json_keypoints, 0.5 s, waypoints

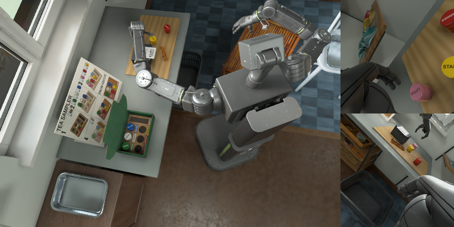R 453 -196 945, 0 0 -100, 45 89 0, 81, tips 13 -10 103, 18 89 104, 3 90 105, -11 90 102, -24 88 86. L 694 380 951, 12 31 -94, -94 33 0, 55, tips 12 -6 105, 20 -73 105, 5 -73 105, -8 -34 55, -18 -33 50. Base. Camera -236 372 2095, 31 -1 -95, -33 -94 -10
{"right": {"points": [453.2, -195.9, 1064.8, 430.3, -240.5, 944.7, 476.0, -150.9, 944.9], "thumb": [12.6, -10.4, 103.3], "index": [17.7, 89.1, 104.2], "middle": [3.3, 89.7, 105.3], "ring": [-10.5, 90.0, 102.2], "little": [-23.6, 87.9, 85.7]}, "left": {"points": [679.9, 342.8, 1063.9, 658.7, 392.8, 950.6, 729.0, 367.9, 951.0], "thumb": [12.1, -5.9, 104.7], "index": [20.1, -73.2, 105.4], "middle": [5.3, -72.9, 105.2], "ring": [-8.4, -34.1, 55.4], "little": [-17.6, -32.5, 50.0]}, "base": [0.0, 0.0, 0.000]}

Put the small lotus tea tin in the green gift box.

{"right": {"points": [453.3, -196.5, 1064.7, 430.3, -240.9, 944.6, 476.1, -151.3, 944.8], "thumb": [12.5, -10.3, 103.3], "index": [17.8, 89.0, 104.3], "middle": [3.3, 89.6, 105.3], "ring": [-10.6, 89.9, 102.2], "little": [-23.6, 87.8, 85.8]}, "left": {"points": [726.1, 346.6, 1036.4, 704.1, 397.6, 923.5, 775.3, 372.5, 923.5], "thumb": [12.1, -5.2, 104.6], "index": [20.1, -74.0, 105.3], "middle": [5.3, -73.4, 105.2], "ring": [-8.4, -34.2, 55.1], "little": [-17.3, -32.6, 50.1]}, "base": [0.0, -0.1, 0.000]}
